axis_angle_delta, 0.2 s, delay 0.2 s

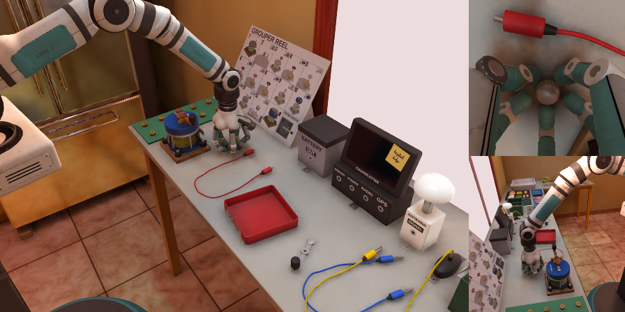R 694 -82 14, 1 0 -100, -64 77 -1, 34, tips 0 -26 146, 24 -8 146, 15 20 146, -15 20 146, -23 -8 146. Camera -23 -933 810, 52 61 -60, 73 -68 -5

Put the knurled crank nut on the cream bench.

position: 0.0 0.0 0.6; rotation: 0.35 0.94 0.06 0.1; gripper: 4.1; thumb: 0.0 -0.1 -0.1; index: -0.1 0.0 -0.2; middle: -0.1 0.0 -0.2; ring: 0.0 0.0 -0.2; little: 0.0 0.0 -0.2
